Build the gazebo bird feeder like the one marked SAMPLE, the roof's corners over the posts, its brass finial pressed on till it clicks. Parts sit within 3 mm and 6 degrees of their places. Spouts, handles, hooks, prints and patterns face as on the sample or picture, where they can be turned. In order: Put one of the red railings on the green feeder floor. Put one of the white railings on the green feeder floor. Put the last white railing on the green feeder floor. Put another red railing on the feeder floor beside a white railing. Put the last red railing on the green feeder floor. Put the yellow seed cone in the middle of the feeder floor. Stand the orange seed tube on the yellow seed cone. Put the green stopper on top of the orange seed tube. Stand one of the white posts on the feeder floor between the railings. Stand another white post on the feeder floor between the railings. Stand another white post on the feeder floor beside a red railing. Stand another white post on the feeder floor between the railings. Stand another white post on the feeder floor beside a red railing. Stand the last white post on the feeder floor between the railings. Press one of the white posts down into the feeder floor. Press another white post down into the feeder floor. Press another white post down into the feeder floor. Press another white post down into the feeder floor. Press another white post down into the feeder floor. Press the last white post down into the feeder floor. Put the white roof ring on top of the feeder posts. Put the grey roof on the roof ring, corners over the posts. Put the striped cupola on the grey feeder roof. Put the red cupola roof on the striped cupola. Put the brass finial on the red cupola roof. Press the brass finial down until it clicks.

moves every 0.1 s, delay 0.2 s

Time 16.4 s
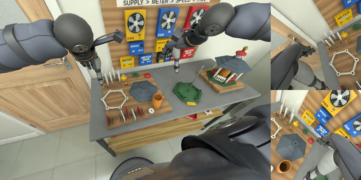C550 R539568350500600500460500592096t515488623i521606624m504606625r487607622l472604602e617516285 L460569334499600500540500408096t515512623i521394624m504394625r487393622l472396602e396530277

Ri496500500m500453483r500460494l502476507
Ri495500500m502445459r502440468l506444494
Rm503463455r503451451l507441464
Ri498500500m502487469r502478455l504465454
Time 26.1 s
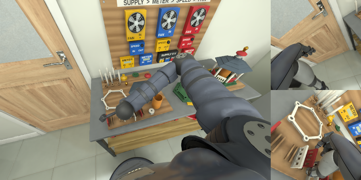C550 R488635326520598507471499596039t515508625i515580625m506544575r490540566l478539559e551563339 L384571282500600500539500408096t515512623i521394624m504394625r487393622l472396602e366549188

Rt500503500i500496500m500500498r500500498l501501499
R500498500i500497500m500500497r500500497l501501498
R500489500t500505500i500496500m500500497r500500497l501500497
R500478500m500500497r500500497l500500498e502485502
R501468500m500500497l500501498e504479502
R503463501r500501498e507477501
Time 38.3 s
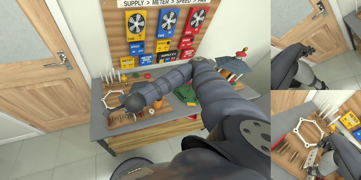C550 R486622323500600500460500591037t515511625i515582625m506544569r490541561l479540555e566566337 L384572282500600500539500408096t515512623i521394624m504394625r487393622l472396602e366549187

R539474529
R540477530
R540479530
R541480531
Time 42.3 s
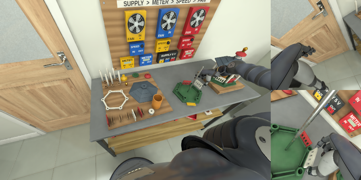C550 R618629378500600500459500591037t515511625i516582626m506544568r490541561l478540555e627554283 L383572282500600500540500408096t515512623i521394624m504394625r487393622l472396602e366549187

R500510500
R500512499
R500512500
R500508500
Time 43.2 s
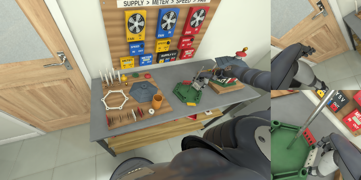C550 R617635379499600500459500591037t515511625i516582626m506544568r490541561l478540555e625554286 L383572282500600500539500408096t515512623i521394624m504394625r487393622l472396602e366549187

Rt500501500i500499500
R500499500t500499500i500501500
Rt500498500i500502500
R500497500t500497500i500503500
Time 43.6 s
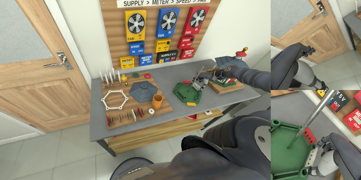C550 R617636379499600500459500591037t515511625i516582626m506544568r490541561l478540555e625554286 L383572282500600500539500408096t515512623i521394624m504394625r487393622l472396602e366549187

R500488500t500495500i500504500
R500476500t500495500i500505500m500500503r500500502l500500502
R499461499i500504500m500500504
R499450499m500500504r500500502
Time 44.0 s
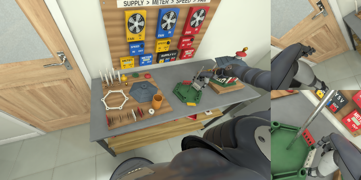C550 R617632379499600500459499591043t515507625i515586626m506544569r490541561l478540555e626554285 L383572282500600500540500408096t515512623i521394624m504394625r487393622l472396602e366549187

R498445499m500500503r500500502l500500501
R497444500r500500502l500500501
R495445500r500500502
R493445499l501500501e499503501
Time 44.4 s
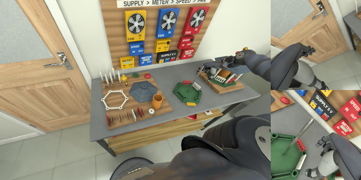C550 R617611379499600500459499591047t515504625i515589626m506543573r490541564l478540558e628554279 L383572282500600500540500408096t515512623i521394624m504394625r487393622l472396602e366549187

R490445499500500499500
R485447499l501499501
R479454498500500498500
R473463497501500497500
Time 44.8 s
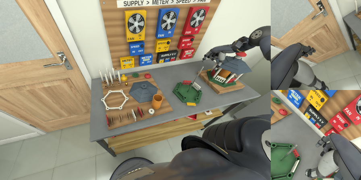C550 R614589378499600501459499591047t515504625i515589626m506543574r490541566l479540559e628554279 L383572282500600500539500408096t515512623i521394624m504394625r487393622l472396602e366549187

R465482496501500497500
R460501494501500497500
R456514491502501496500
R453521486502501496500
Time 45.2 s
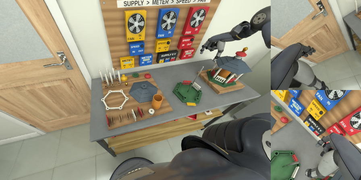C550 R600575377504600502460500591047t515504625i515589626m506543574r490541566l479539559e627553282 L384572282500600500540500408096t515512623i521394624m504394625r487393622l472396602e366549187

R451523482502500496500
R452523479502500496500
R453524478502501496500
R454524477501501496500
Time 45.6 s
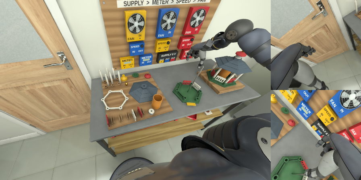C550 R580583371511599505460499592047t515504625i515589626m506543574r490541566l479539559e627552281 L383572282500600500540500408096t515512623i521394624m504394625r487393622l472396602e366549187

R455523475501500496500
R455524474502500496500
R456524473502501496500
R456523473502501496500
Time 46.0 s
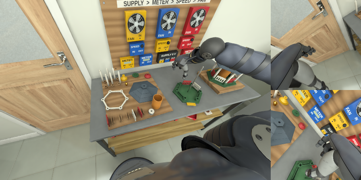C550 R560593361518598508461500592047t515504625i515589626m506543574r490541566l479539559e626551285 L383572282500600500539500408096t515512623i521394624m504394625r487393622l472396602e366549187

R456523473501501496500
R456524473501501496500e470502547 Le500501500
R457524472502501496500
R457522472502501495500
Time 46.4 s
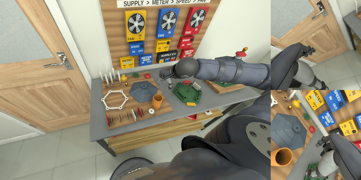C550 R541604349524597510462500593047t515504625i515589626m506543574r490541566l479539559e619552299 L383572282500600500540500408096t515512623i521394624m504394625r487393622l472396602e366549187

R457524471501501495500
R456524472501501496500
R456525471502500496500e428521541
R457525472502500495500e424524532
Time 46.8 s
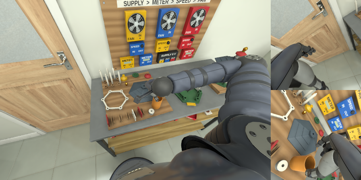C550 R523614337531594512463500593047t515504625i515589626m506543574r490541566l479539559e599556322 L383572282500600500540500408096t515512623i521394624m504394625r487393622l472396602e366549187

R458525472501501495500e423521523
R460525473501501496500e423510515
R469520479501500497500e438500508
R480515486501500498500e458498503
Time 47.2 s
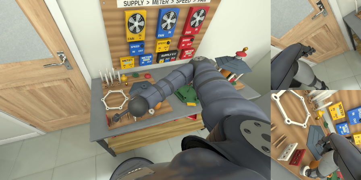C550 R504625325537592514464500593047t515504625i515589626m506543574r490541566l479539559e567565337 L384572282500600500540500408096t515512623i521394624m504394625r487393622l472396602e366549187

R491508493e479497501
Re494498500
hold
hold
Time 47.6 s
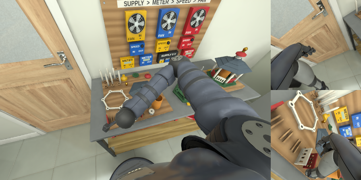C550 R497630321540590515465499594047t515504625i515589626m506543574r490541566l479539559e547565339 L384572282500600500539500408096t515512623i521394624m504394625r487393622l472396602e366549187

R499506500e497497501
R499512501e494495501
R500513501e495496501
R500512500t500502500i500497500
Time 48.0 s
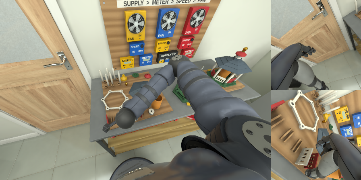C550 R497632321540591515465500594047t515504625i515589626m506543574r490541566l479539559e547564339 L383572282500600500540500408096t515512623i521394624m504394625r487393622l472396602e366549187

R500509500t500503500i500496500
R500505500i500496500
Rt500503500i500496500
Ri500496500
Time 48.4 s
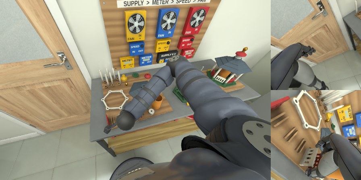C550 R497636321540591515465500594045t515506625i515587626m506543574r490541566l479539559e545565339 L383572282500600500539500408096t515512623i521394624m504394625r487393622l472396602e366549187

Rt500502500i500496500
Rt500503500i500495500
Ri500495500
Rt500499500i500499500
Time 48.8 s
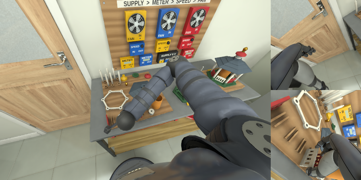C550 R497637321539591515465500594039t515509625i515581626m506543574r490541566l479539559e545565339 L384572282500600500539500408096t515512623i521394624m504394625r487393622l472396602e366549187

R500498500t500503500i500497500m500500499r500500499l500500499
R500489500m500500497r500500497l500500498e498485503
R501478500t500505500i500496500l500500497e496471504
R503464503m500500497r500500497e498453503 Le500500500
R508455506500502500500i500496499m500500497l500501498e505441501
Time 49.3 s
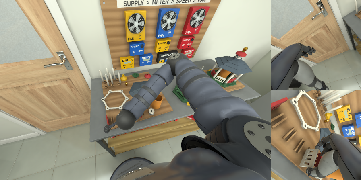C550 R497634321539591515465500594038t515509625i515580626m506544572r490541564l479539558e544563339 L383572282500600500540500408096t515512623i521394624m504394625r487393622l472396602e366549187

R518454513499506500500r500501498e523447497
R527460519499509500500
R535470526500511500500
R541480530500513499500
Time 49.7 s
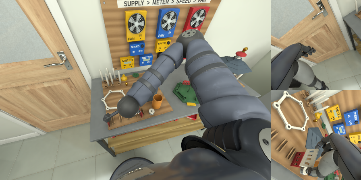C550 R501617324540591513468500595038t515509625i515580625m506544569r490541561l478540555e549541340 L384572282500600500539500408096t515512623i521394624m504394625r487393622l472396602e367549187

R543487532500514499500e554493486
R543493532500514499500e552497484
R543498532501514500500e548502482
R544501532501514500500e545508481
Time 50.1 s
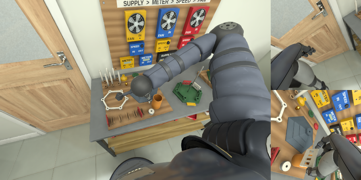C550 R520607337542591504489501599038t515509625i515580625m506544569r490541561l478540555e572535335 L383572282500600500539500408096t515512623i521394624m504394625r487393622l472396602e366549187

R544503532500514500500e541513480
R544506532500514499500
R544507532501514499500
R544507532501514500500
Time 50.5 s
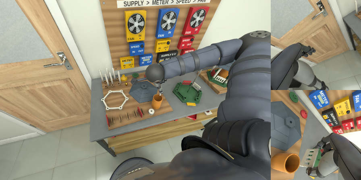C550 R539608350541591495510501599038t515509625i515580625m506544569r490541561l478540555e592538326 L383572282500600500540500408096t515512623i521394624m504394625r487393622l472396602e366549187

R543508532501514500500
R543509531500514500500e515505488
R544510531500513499500e509503492
R543511532501514499500e506503495
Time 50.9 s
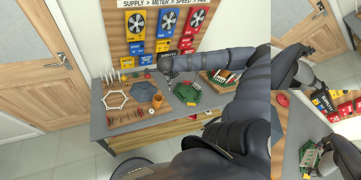C550 R559612364540591487531500595038t515509625i515580625m506544569r490541561l478540555e603543319 L383572282500600500539500408096t515512623i521394624m504394625r487393622l472396602e366549187

R542513531501514500500e503508498
R540516529501513500500e500511501
R531520522501510500500e497510504
R519523515501507500500
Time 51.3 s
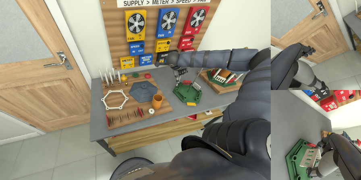C550 R577617377536591478550500586038t515509625i515580625m506544569r490541561l478540555e606545316 L384572282500600500540500408096t515512623i521394624m504394625r487393622l472396602e366549187

R508523507500504500500
R502521502
R499513500
hold
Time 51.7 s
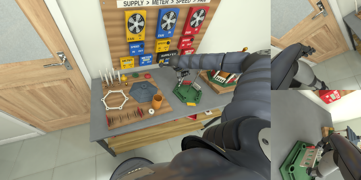C550 R585627382534591475558501581038t515509625i515580625m506544569r490541561l478540555e604549318 L383572282500600500540500408096t515512623i521394624m504394625r487393622l472396602e366549187

hold
hold
R500501500501499500500
R500504501502499500500
R500508501
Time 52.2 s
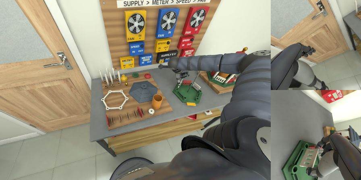C550 R585629382534591475558500581038t515509625i515580625m506544569r490541561l478540555e603550319 L383572282500600500540500408096t515512623i521394624m504394625r487393622l472396602e366549187

R500510500
R500512500
R500512500
R500507500
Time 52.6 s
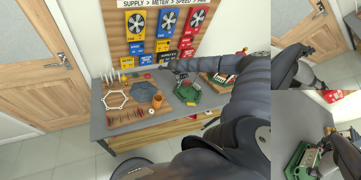C550 R585632382534591477558499582038t515509625i515580625m506544569r490541561l478540555e603551319 L383572282500600500540500408096t515512623i521394624m504394625r487393622l472396602e366549187

hold
hold
R500502500
R500504500t500503500
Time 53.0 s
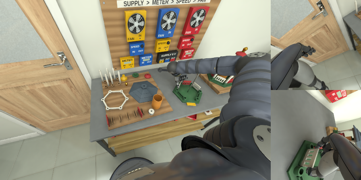C550 R585635382534591477558499582038t515509625i515580625m506544569r490541561l478540555e602552320 L383572282500600500539500408096t515512623i521394624m504394625r487393622l472396602e366549187

Rt500501500i500499500
R500500500t500499500i500501500
Rt500498500i500502500
R500497500t500497500i500503500
